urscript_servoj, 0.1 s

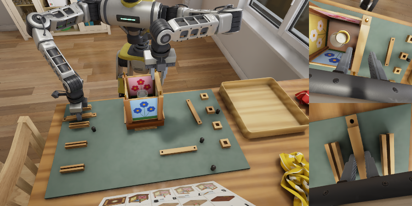R joints 99 21 -127 83 -85 64 125, 505 -157 28, 7 -16 -98, -91 -42 0, 19. L joints 117 51 -103 105 -62 97 -105, 385 209 252, -17 -6 -98, -36 93 0, 36. Torso joints 410. Base. Camera 942 319 732, -64 -15 -75, -22 98 0
servoj([1.7354, 0.3735, -2.2109, 1.4531, -1.4836, 1.1235, 2.1780]) # right
rq_move(211) # right
servoj([2.0408, 0.8909, -1.7901, 1.8410, -1.0768, 1.6860, -1.8324]) # left
rq_move(172) # left
set_torso([0.410])
set_base([0.000, 0.000, 0.0000])

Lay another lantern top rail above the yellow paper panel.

servoj([1.7905, 0.3865, -2.1870, 1.4974, -1.4626, 1.1645, 2.1548]) # right
rq_move(255) # right
servoj([2.0478, 0.9732, -1.7906, 1.8623, -1.0981, 1.7177, -1.8588]) # left
rq_move(162) # left
set_base([0.000, 0.000, 0.0004])
